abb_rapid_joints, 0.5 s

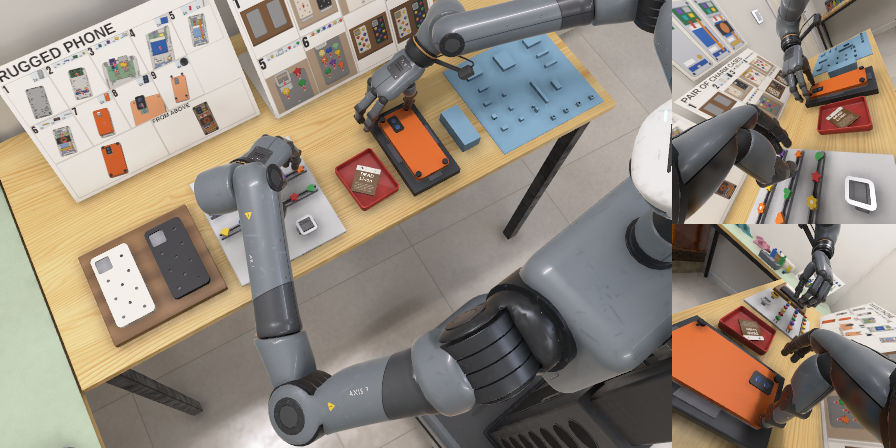R joints 68 56 -78 99 110 -37 -41, 564 -40 55, 3 13 -99, 14 98 13, 88, tips 17 -6 123, 28 99 125, 6 99 125, -13 40 66. L joints 19 50 -12 108 84 -70 -31, 558 212 105, 4 -18 -98, -48 86 -18, 21, tips 17 -28 123, 25 -66 125, 6 -65 125, -14 -66 121. Torso joints 629. Base. Camera 62 438 1147, 32 -21 -93, -61 -79 -3
T_ROB_R: MoveAbsJ [67.9,55.8,-78.2,98.8,110.3,-37.2,-41.5], vmax, fine, tool0;
T_ROB_R: g_MoveTo 88.1;
T_ROB_R: Set_thumb [16.7,-5.7,123.4];
T_ROB_R: Set_index [28.3,98.7,124.7];
T_ROB_R: Set_middle [5.6,99.2,124.6];
T_ROB_R: Set_ring [-13.1,39.9,66.4];
T_ROB_L: MoveAbsJ [18.8,50.4,-12.0,108.3,83.5,-70.0,-31.2], vmax, fine, tool0;
T_ROB_L: g_MoveTo 20.6;
T_ROB_L: Set_thumb [17.0,-28.3,123.2];
T_ROB_L: Set_index [25.2,-65.7,124.7];
T_ROB_L: Set_middle [5.6,-65.1,124.7];
T_ROB_L: Set_ring [-14.3,-66.1,121.1];
Set_torso [629.3];
Set_base [0.0,0.0,0.0];

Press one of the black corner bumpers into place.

T_ROB_R: MoveAbsJ [70.4,50.9,-79.3,96.4,109.6,-35.6,-38.2], vmax, fine, tool0;
T_ROB_R: g_MoveTo 85.4;
T_ROB_R: Set_thumb [16.7,-2.7,124.4];
T_ROB_R: Set_index [28.7,98.7,124.7];
T_ROB_R: Set_middle [5.6,99.7,124.7];
T_ROB_R: Set_ring [-13.2,39.9,66.5];
T_ROB_L: MoveAbsJ [18.8,50.4,-11.9,108.2,83.7,-70.0,-31.3], vmax, fine, tool0;
T_ROB_L: g_MoveTo 20.8;
T_ROB_L: Set_thumb [16.9,-28.8,123.3];
T_ROB_L: Set_index [24.9,-65.9,124.8];
T_ROB_L: Set_middle [5.6,-65.0,124.5];
T_ROB_L: Set_ring [-14.6,-66.1,121.2];
